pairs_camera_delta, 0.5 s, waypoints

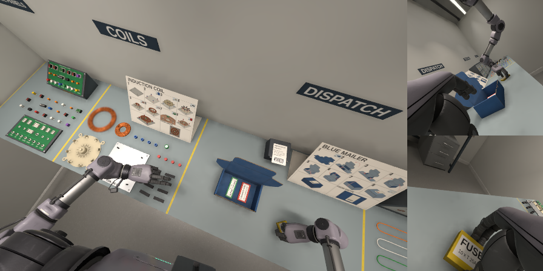R 411 486 789, -2 28 96, -98 21 -8, 46, tips 15 14 124, 23 76 126, 5 76 125, -11 40 59, -27 37 54. L -210 214 737, 56 36 75, -82 12 56, 96, tips 15 12 123, 26 -105 124, 5 -106 125, -11 -40 66, -27 -37 60. Base. Camera 1788, 0 -36 -93

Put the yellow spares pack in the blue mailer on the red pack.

R: position x=+2 y=+0 z=+0 grip=-14 thumb thumb_x=+1 thumb_y=+15 thumb_z=-2 index index_x=-1 index_y=-8 index_z=-1 middle middle_x=+0 middle_y=-8 middle_z=-2 ring ring_x=+0 ring_y=+1 ring_z=-2 little little_x=+0 little_y=+2 little_z=-3 | L: position x=+1 y=+0 z=+0 thumb thumb_x=+0 thumb_y=+0 thumb_z=+0 index index_x=+0 index_y=+0 index_z=+0 middle middle_x=+0 middle_y=+1 middle_z=+0 ring ring_x=+0 ring_y=+0 ring_z=+0 little little_x=+0 little_y=+0 little_z=+0 | base forward=+0 left=-1 turn_left=+0.0
